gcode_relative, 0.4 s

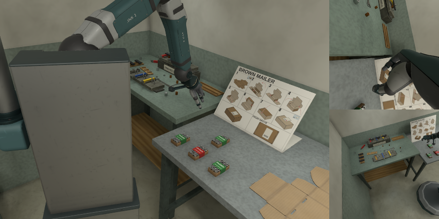R 350 -508 955, -19 -38 -90, 86 -52 4, 30, tips 15 15 125, 15 77 125, 6 43 74. Base. Camera -670 -63 1536, 84 -22 -50, -23 -97 4

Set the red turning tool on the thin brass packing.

G91 G1 X-0.9 Y0.2 Z0.2 A0.0 B0.0 C0.0 S30.1
M100 (base) -26.4 -1.0 4.5
